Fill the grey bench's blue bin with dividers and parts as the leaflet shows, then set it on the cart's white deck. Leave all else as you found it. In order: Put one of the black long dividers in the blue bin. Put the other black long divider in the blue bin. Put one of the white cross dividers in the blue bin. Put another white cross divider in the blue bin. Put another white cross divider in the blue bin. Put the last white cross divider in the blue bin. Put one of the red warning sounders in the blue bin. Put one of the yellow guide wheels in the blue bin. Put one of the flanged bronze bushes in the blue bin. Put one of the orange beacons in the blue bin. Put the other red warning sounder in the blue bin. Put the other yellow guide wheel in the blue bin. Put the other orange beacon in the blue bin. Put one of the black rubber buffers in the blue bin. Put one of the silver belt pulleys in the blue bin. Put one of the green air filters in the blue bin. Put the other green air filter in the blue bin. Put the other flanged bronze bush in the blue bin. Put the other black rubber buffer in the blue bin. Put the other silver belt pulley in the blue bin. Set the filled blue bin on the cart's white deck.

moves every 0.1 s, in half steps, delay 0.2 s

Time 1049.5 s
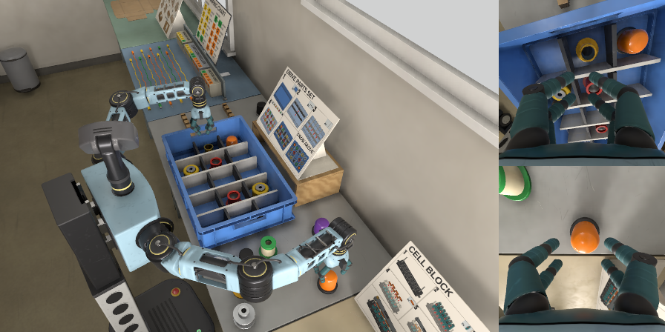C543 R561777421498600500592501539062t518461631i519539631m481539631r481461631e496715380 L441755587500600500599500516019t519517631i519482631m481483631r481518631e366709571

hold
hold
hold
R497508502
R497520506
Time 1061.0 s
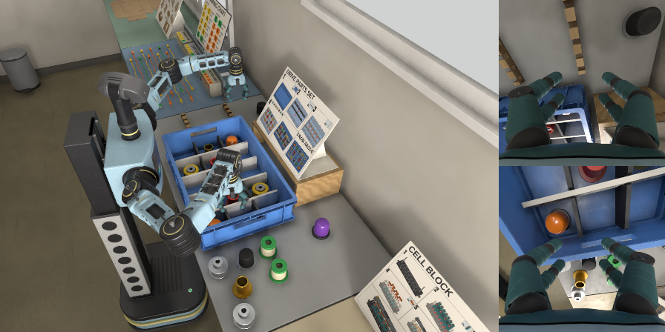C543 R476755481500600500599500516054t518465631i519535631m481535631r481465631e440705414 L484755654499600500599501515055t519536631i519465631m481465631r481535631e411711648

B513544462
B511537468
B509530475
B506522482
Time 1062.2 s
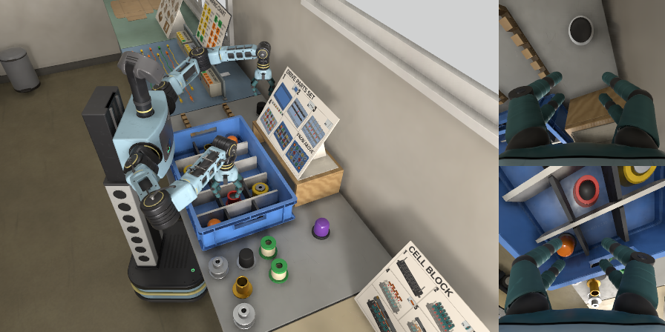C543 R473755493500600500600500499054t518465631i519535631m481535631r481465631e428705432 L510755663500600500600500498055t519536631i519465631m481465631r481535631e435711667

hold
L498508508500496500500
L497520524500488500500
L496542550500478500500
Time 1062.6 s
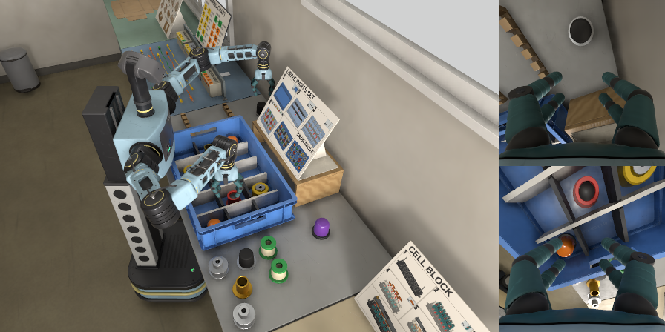C543 R473755494500600500600500499054t518465631i519535631m481535631r481465631e428705432 L510755663500600500600500498055t519536631i519465631m481465631r481535631e435711667

L496558571500468500500
L494568576502460499500
L495566569501458497500
L496564555501460497500
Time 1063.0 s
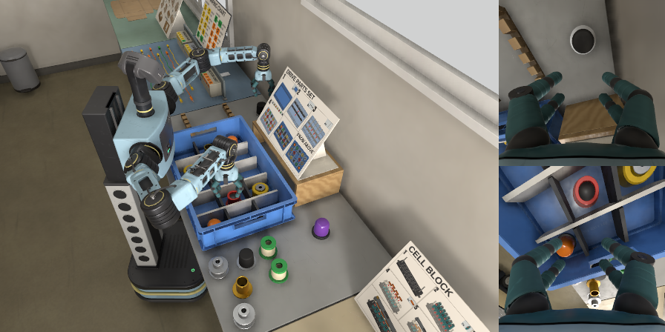C543 R473755494500600500600500499054t518465631i519535631m481535631r481465631e428705432 L510763673499600499599501513055t519536631i519465631m481465631r481535631e434715668

L497560540502468499500
L497550524502478499500
L498536513502488499500
L497520504
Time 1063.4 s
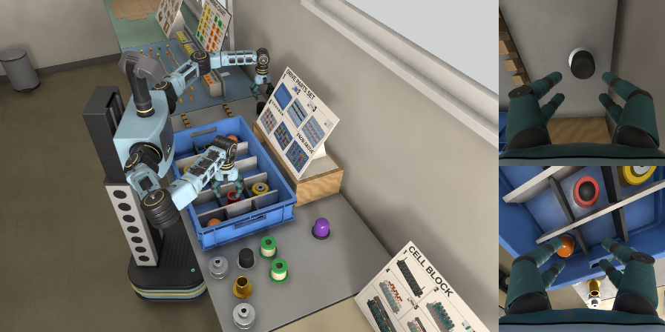C543 R473755494500600500600500499054t518465631i519535631m481535631r481465631e428705432 L510774682499600499594501535055t519536631i519465631m481465631r481535631e435718668

hold
hold
hold
hold
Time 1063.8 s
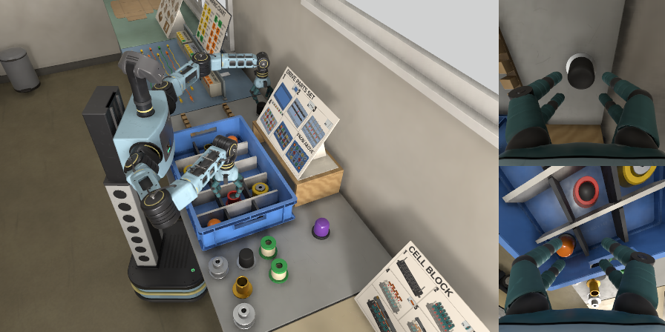C543 R473755494500600500600500499054t518465631i519535631m481535631r481465631e428705432 L510778683500600500593500538055t519536631i519465631m481465631r481535631e435719668

hold
hold
hold
L498496497
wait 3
L497510499
L497524499
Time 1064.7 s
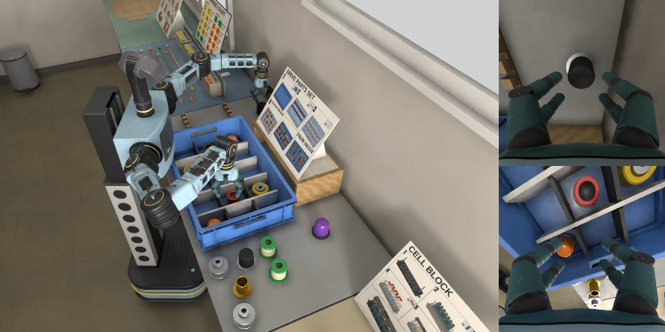C543 R473755494500600500600500499054t518465631i519535631m481535631r481465631e428705432 L510778683500600500593500538055t519536631i519465631m481465631r481535631e435719668

L498540497
L498550497
L498546497
L497532499
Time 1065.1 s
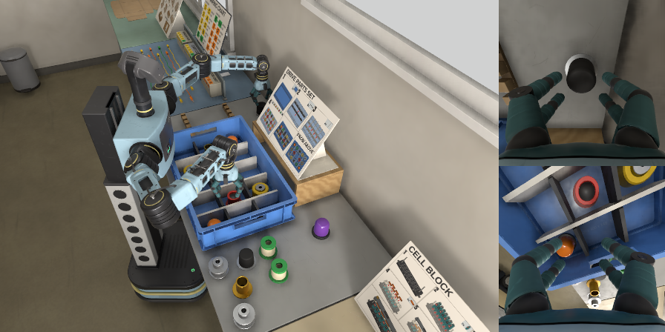C543 R473755494500600500600500499054t518465631i519535631m481535631r481465631e428705432 L510783683500600500593500538055t519536631i519465631m481465631r481535631e435720668

L497516499
hold
hold
hold
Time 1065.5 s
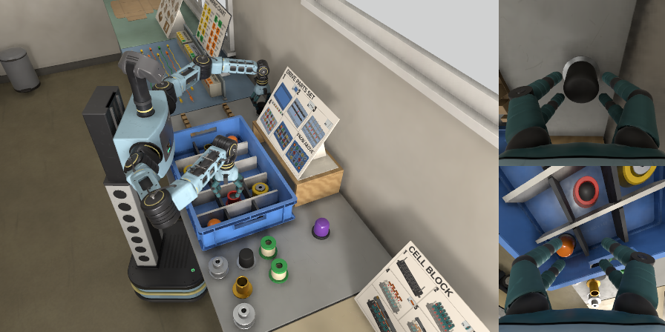C543 R473755494500600500600500499054t518465631i519535631m481535631r481465631e428705432 L510789683500600500593500538055t519536631i519465631m481465631r481535631e436722668

L499500498t500494500i500506500m500506500r500494500
L499502498t500488500i500512500m500512500r500488500
Lt500488500m500512500r500488500
Lt500488500i500512500m500512500r500488500
Lt500497499i500508499m500507499r500493498
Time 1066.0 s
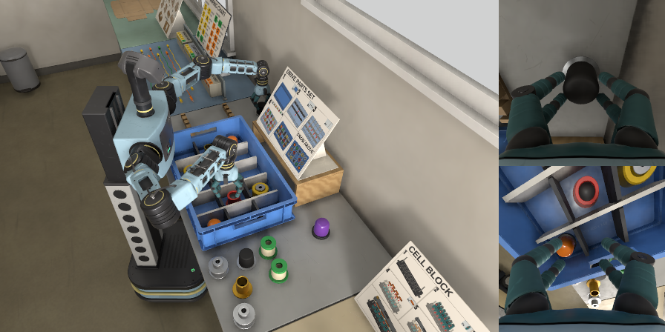C543 R473755494500600500600500499054t518465631i519535631m481535631r481465631e428705432 L510789683500600500593500538042t519529631i519470631m481471631r481529631e436722668

Lt500489496i500520494m500518494r500482494
Lt500486494i500524491m500523491r500479491
L497496499m500522492r500480492
L497482499t500487496m500520493
L498462497i500521493
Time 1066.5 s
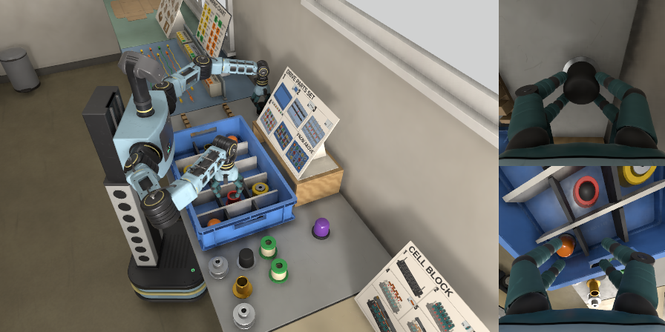C543 R473755494500600500600500499054t518465631i519535631m481535631r481465631e428705432 L510789683500600500593500538036t519525630i519473631m481475631r481524631e436722668

L497428490t500485495i500525491m500523491r500477491
L491398480t499483494i500528489m500526489r500473489
L485382460t499480493i500531487m500529487r500471487
L480380440t499481493e482466508
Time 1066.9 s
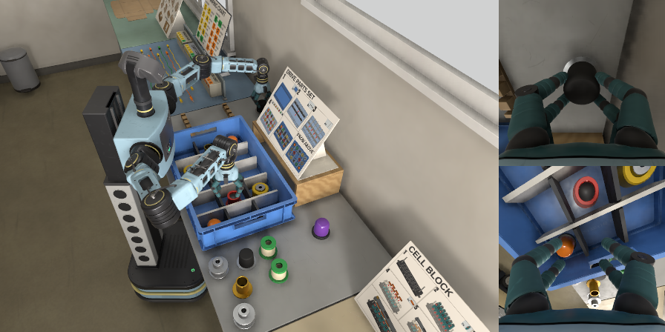C543 R473755494500600500600500499054t518465631i519535631m481535631r481465631e428705432 L510784683500600500593500538036t519525630i519474631m481475631r481525631e435721668

L475392418e479468507
L470406400e482472505
L464424385
L461438377
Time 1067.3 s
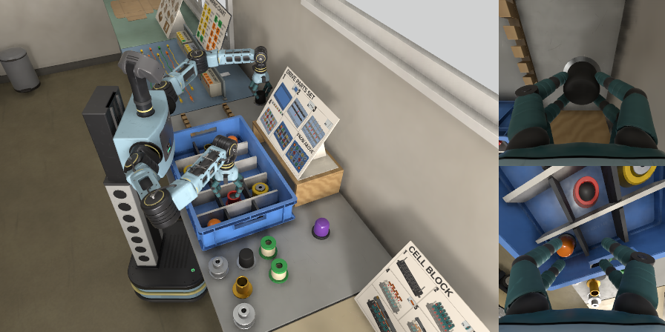C543 R473755494500600500600500499054t518465631i519535631m481535631r481465631e428705432 L507764674500600500593499538035t519525630i519474631m481475630r481524630e431715670

L458452370
L458462368
L457472366
L458478363
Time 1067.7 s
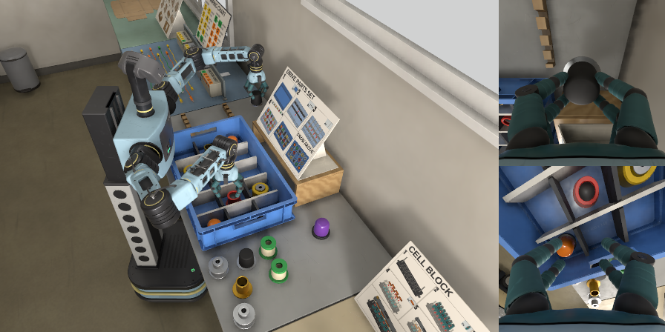C543 R473755494500600500600500499054t518465631i519535631m481535631r481465631e428705432 L500752650501600501593499538035t519525630i519474631m481475630r481524630e428712671

L458484363e527480483
L458490363e533474477
L455494362
L455498362
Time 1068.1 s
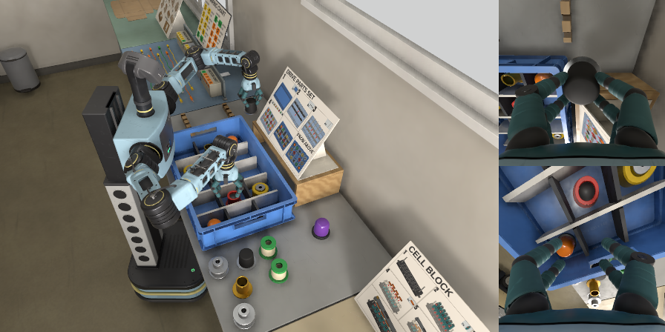C543 R473755494500600500600500499054t518465631i519535631m481535631r481465631e428705432 L493749627501600501593499538035t519525630i519474631m481475630r481524630e432709668

L455502362
L461504364
L473510362
L489514362e573476418
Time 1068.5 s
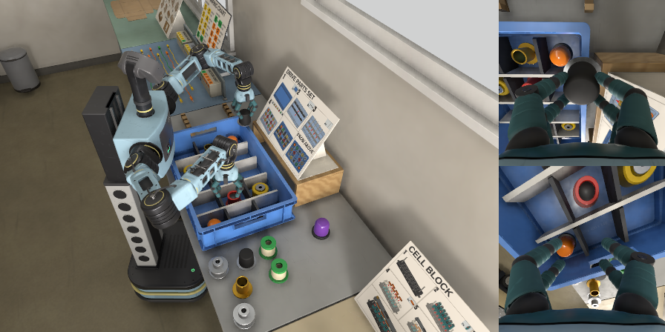C543 R473755494500600500600500499054t518465631i519535631m481535631r481465631e428705432 L486749603500600501593499538035t519525630i519474631m481475630r481524630e441705661

L510520362e575478404
L525524365e573486393
L536532370e568498387
L537542377e558508390
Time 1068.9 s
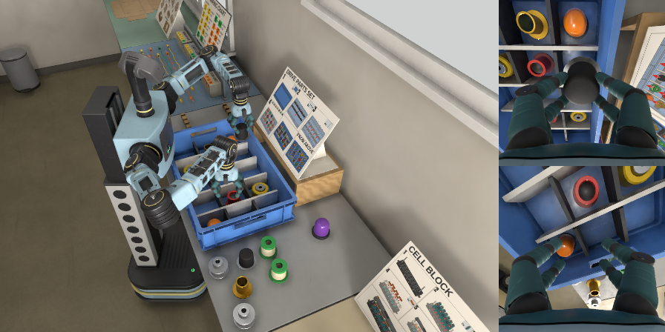C543 R473755494500600500600500499054t518465631i519535631m481535631r481465631e428705432 L485752579499600501593500538035t519525630i519474631m481475630r481524630e454701645

L532554397
L524558420
L514552451
L505540476
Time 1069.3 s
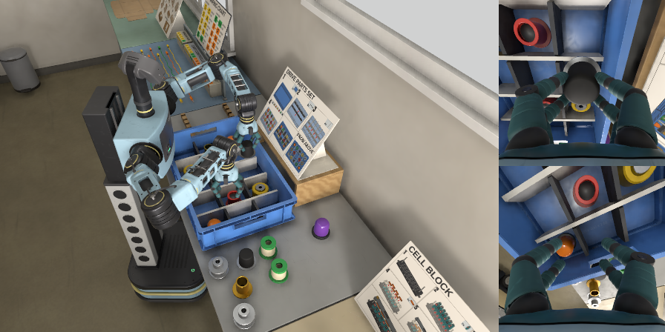C543 R473755493500600500600500499054t518465631i519535631m481535631r481465631e428705432 L491759561499600501593501538035t519525630i519474631m481475630r481524630e461702631

L501524493t499482494i501532486m501530487r501472488
hold
hold
hold
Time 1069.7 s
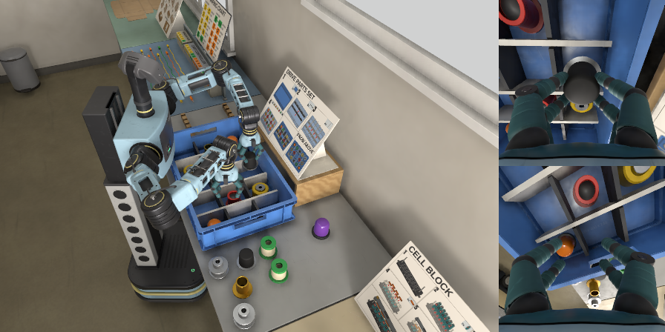C543 R473755493500600500600500499054t518465631i519535631m481535631r481465631e428705432 L493767554499600501593500538035t519525630i519474631m481475630r481524630e464706625

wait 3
L497498504
hold
L497498504
hold
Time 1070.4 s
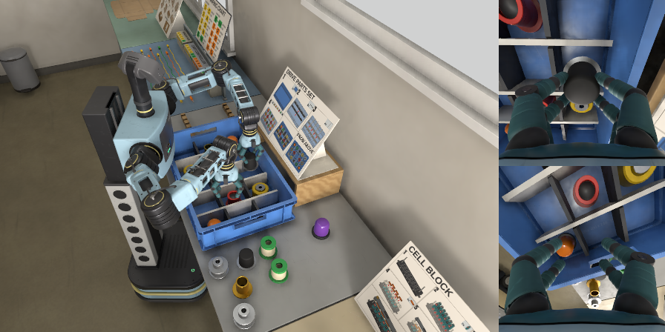C543 R473755493500600500600500499054t518465631i519535631m481535631r481465631e428705432 L493767554500600500593500538035t519525630i519474631m481475630r481524630e464706625

hold
L497512502
L497530502
L497556502
L497576502
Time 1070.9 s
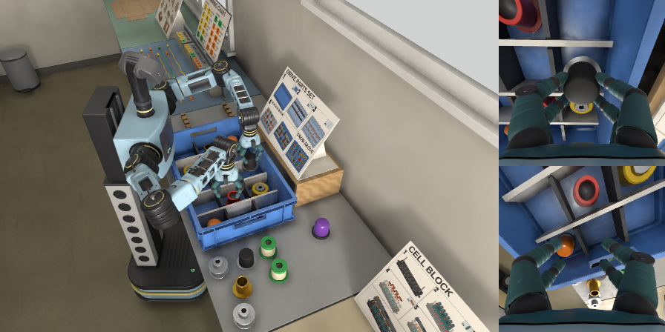C543 R473755493500600500600500499054t518465631i519535631m481535631r481465631e428705432 L493768554500600500593500538035t519525630i519474631m481475630r481524630e464706625

L497578502
L497572504
L499554503
L498538501
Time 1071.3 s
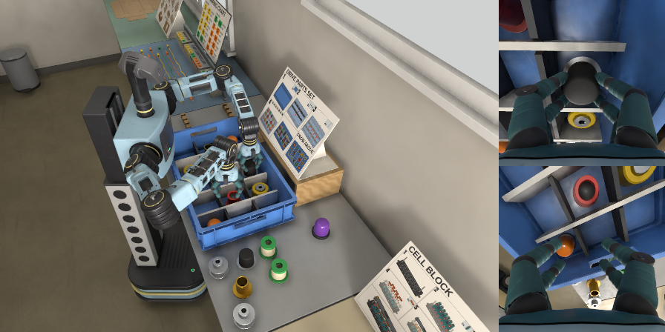C543 R473755494500600500600500499054t518465631i519535631m481535631r481465631e428705432 L493781554499600500593500538035t519525630i519474631m481475630r481524630e466711625

L497520502
hold
hold
hold
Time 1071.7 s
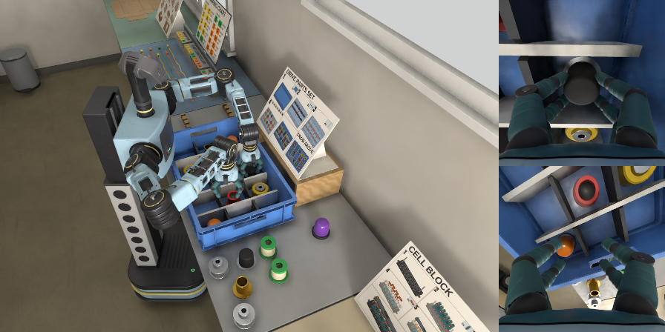C543 R473755493500600500600500499054t518465631i519535631m481535631r481465631e428705432 L493788555500600500593500538035t519525630i519474631m481475630r481524630e466715624

L498496501t500486496i501525490m501523491r501478492
L498494501t500495499i500509498m500508498r500492498
Lt500501500i500499500m500499500r500501500
Lt500503500i500497500m500497500r500503500
Lt500504500i500496500m500496500r500504500
hold
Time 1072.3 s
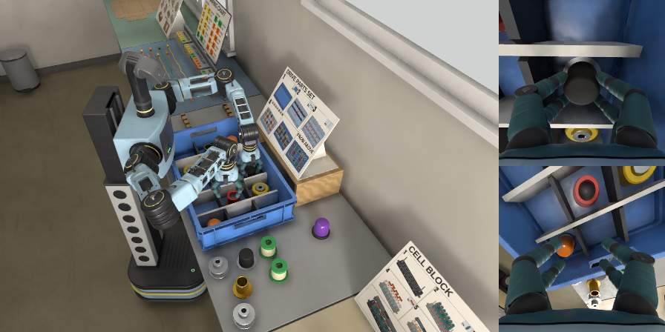C543 R473755493500600500600500499054t518465631i519535631m481535631r481465631e428705432 L493788555500600500593500538038t519527630i519472631m481474631r481526631e466715624

hold
R501500486500498500500t501505500i500495500m500495500r500505500 L498484501m500497500r500503500
R507502467500494500500 L499464503t500501500i500499500
R513504433500490500500t500505499i500495500m500495500r500505500 L498430508t500502501i500499500
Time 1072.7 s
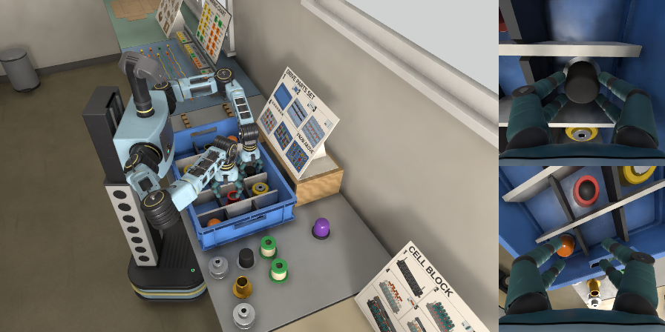C543 R473755493500600500600500499054t518465631i519535631m481535631r481465631e428705432 L493788555500600500593500538044t519530630i519469631m481471631r481529631e466715624

R517508403500486500500i500496500m500496500r500504500 L494404517r500502500
R522508383497482499500t500507498i500489498m500489498r500511498 L486390537
R524510370497480499500t500502500i500496500m500496500r500504500 L480390559
R525510367497480499500t500500501i500501500m500501500r500499500 L473408588
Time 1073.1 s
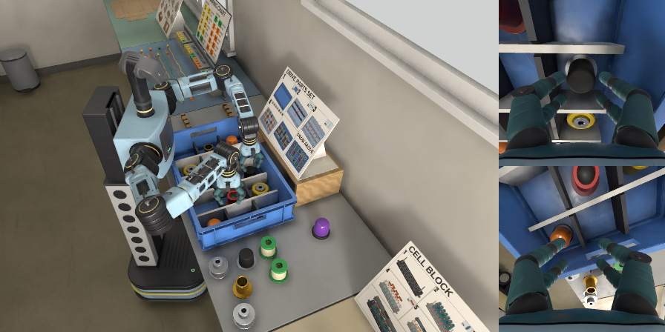C543 R475756483500600501600500504044t518470631i519530631m481530631r481470631e422710428 L493778556500600500593500538047t519532631i519469631m481469631r481531631e465711626

R525508365497482499500i500504501m500504501 L468434612e448474595
R521500365497482499500 L463464626
R518494364497484499500 L462484633
R515490363497486499500 L470496636
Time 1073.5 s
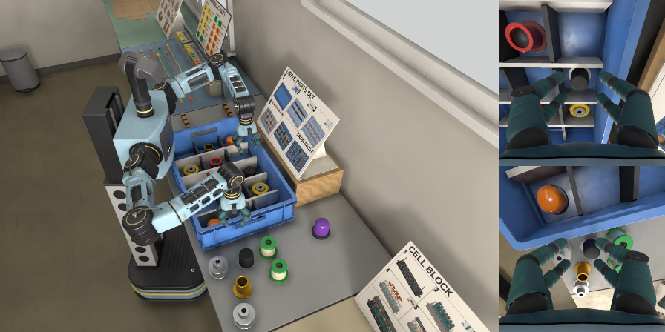C543 R480758460500600501599500516040t518472631i519527631m481527631r481473631e413716425 L489761569501600499593499538047t519532631i519468631m481469631r481532630e458704640

R515492361497486499500 L482496636
R513496362496486500500 L503482633
R513504362496488500500 L524468629
R513514362496488497500 L537462628
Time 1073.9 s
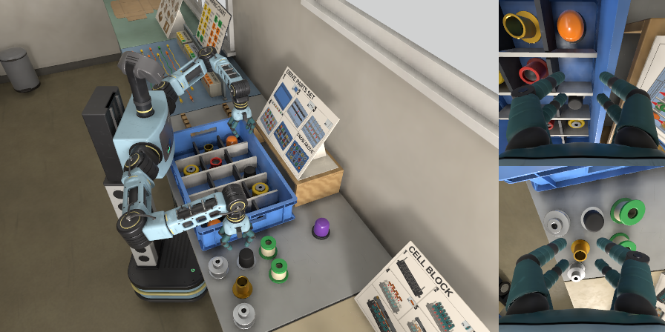C543 R483757433500600502597500526041t518471631i519528631m481529631r481471631e409718424 L485759595501600499593500538047t519532631i519468631m481469631r481532630e442707662

R513528367496488497500e524488505 L541464628e458504528
R512546374497488499500 L542472630e464502522
R510562387495490498500 L545482631
R507576414495492498500 L544504629
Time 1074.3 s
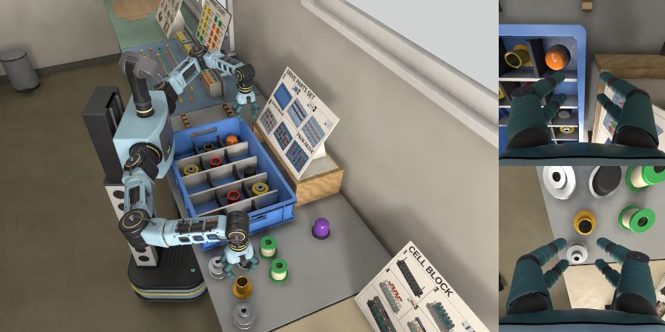C543 R485759412499600502595500532041t518471631i519529631m481529631r481471631e411718424 L490753614500600499593500538047t519532631i519468631m481469631r481532630e435709667

R504580445 L540528622
R502566471 L530554595
R500546488 L519568567
L509562536
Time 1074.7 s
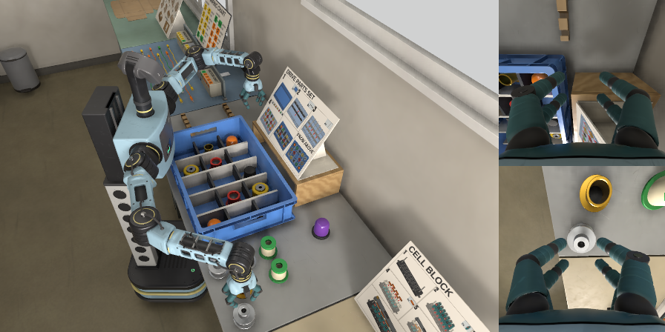C543 R487772395499600501593500537041t518471631i519529631m481529631r481471631e417717426 L498753636499600499593501538047t519532631i519468631m481469631r481532630e431711670

R497508499 L503546517
L499526507
R498500501
L498504501
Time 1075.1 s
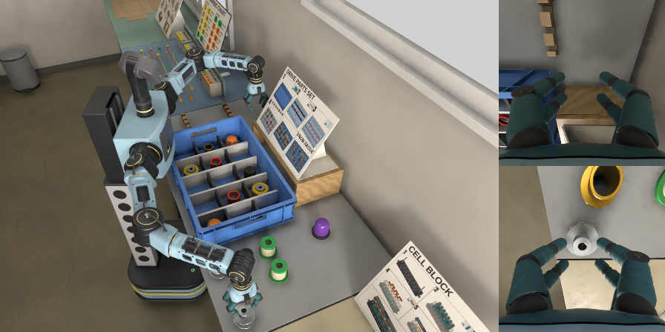C543 R487778394500600500593500537041t518471631i519529631m481529631r481471631e417719426 L501764644499600500593501538047t519532631i519468631m481469631r481532630e429714671

hold
R498498501
hold
hold
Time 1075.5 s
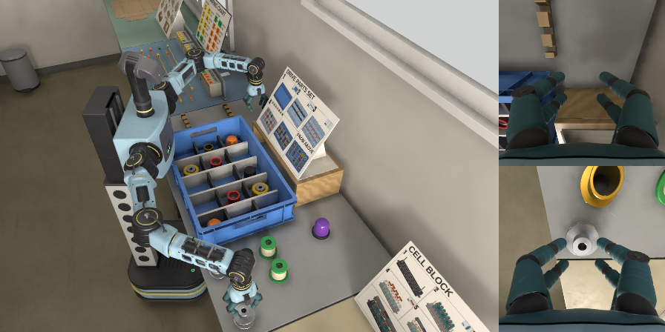C543 R487778394500600500593500537041t518471631i519529631m481529631r481471631e417719426 L501765645500600500593500538047t519532631i519468631m481469631r481532630e429714671

hold
hold
R499498503
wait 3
R500508496
R501518490
R501538490
R500550496
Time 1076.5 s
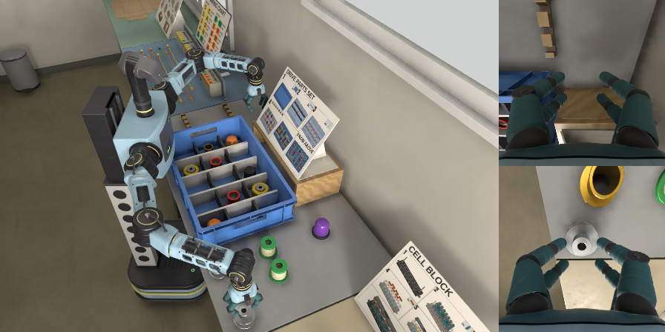C543 R487779393500600500593500537041t518471631i519529631m481529631r481471631e418719426 L501765645500600500593500538047t519532631i519468631m481469631r481532630e429714671

R497546499500498500500
R498532501
R498516501
hold
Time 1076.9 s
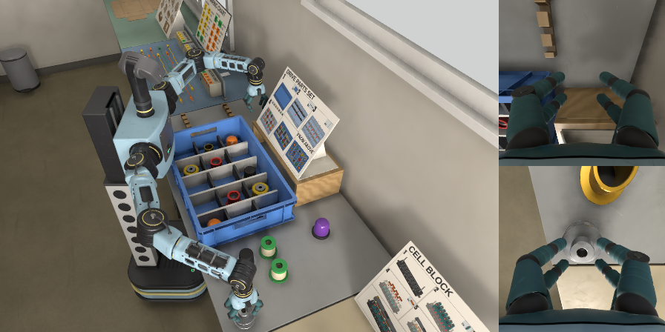C543 R488787392500600500593500538041t518471631i519529631m481529631r481471631e420720426 L501765645500600500593500538047t519532631i519468631m481469631r481532630e429715671

hold
hold
R498500501t500506500i500494500m500494500r500505501
R498502501t500513500i500488500m500488500r500511501
Rt500513500i500488500m500488500r500512500
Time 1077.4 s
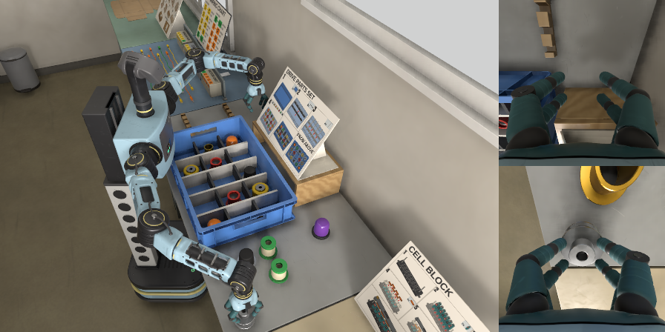C543 R488788392500600500592500538041t518471631i519528631m481529631r481471631e420721426 L501765645500600500593500538047t519532631i519468631m481469631r481532630e429715671

Rt500503500i500495500m500495500r500506500
Rt500506498i500490497m500491497r500510497
R498500501t500513494i500480491m500482492r500518492
R498500501t500518492i500474487m500476488r500524488
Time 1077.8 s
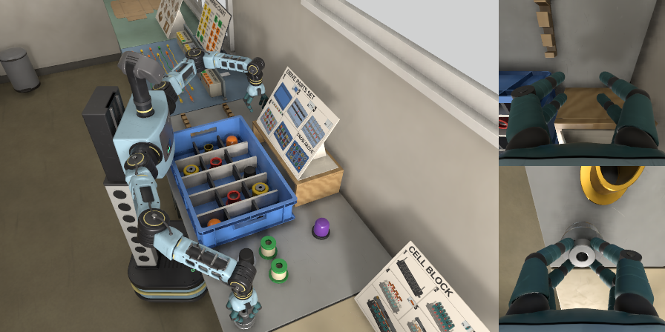C543 R488789392500600500592500538022t518481632i519520631m481518631r481482631e420721427 L501765645500600500593500538047t519532631i519468631m481469631r481532630e429714671

R498496501t500514494i500480491m500485493r500514493
R498482501t500512495i500481492m500488495r500511495
R497464504t499513495i500480491r500511495
R502434515t499514494i500478490m500486494r500513494
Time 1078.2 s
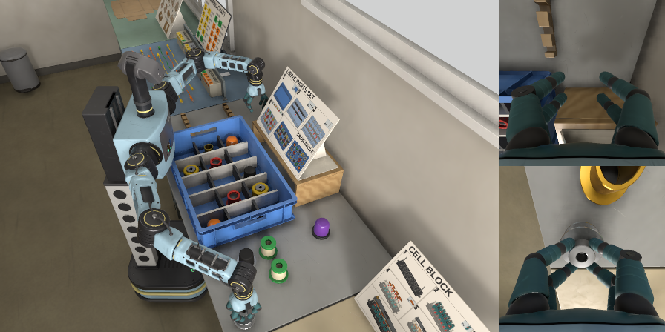C543 R488789392500600500592500538018t519483630i519517630m481512629r481488628e420721427 L501765644500600500593500538047t519532631i519468631m481469631r481532630e429715671

R503412530t499513495i500479491m500487495r500512495
R511404560t499515494i500476489m500484493r500515493
R519412588t499517493i500473487m500482491r500518492
R525426610t499519492i500471485m500479489r500521490e499480503
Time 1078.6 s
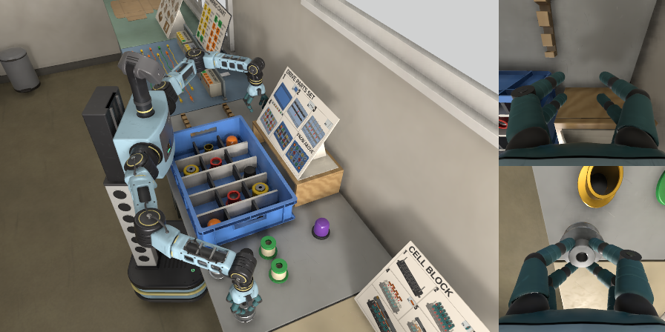C543 R489776397500600500592500538018t519483630i519517630m481512629r481488629e417719426 L501764644500600500593500538047t519532631i519468631m481469631r481532630e429714671

R528438620t499519491m500480489r500520490e507480505
R526446625t499518492i500472486m500480490r500519490e516478507
R527452627t499517492i500473486m500481490r500518491
R528456629
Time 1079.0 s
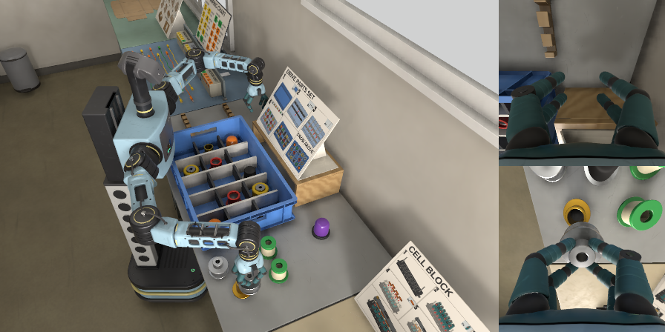C543 R494765416500600499592500538016t519484630i519517630m481512629r481489629e418715426 L501765645500600500593500538047t519532631i519468631m481469631r481532630e429714671

R528458629
R527460631t499516493i500474487m500482491
R527460631e551466529
R527460631
